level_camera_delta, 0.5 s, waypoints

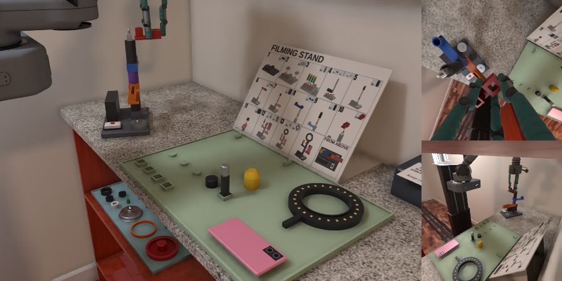R -167 188 1134, 1 100 0, 97 -1 22, 40. Camera 1386, 0 43 90, 100 1 0

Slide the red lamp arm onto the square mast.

R416473570500508501491
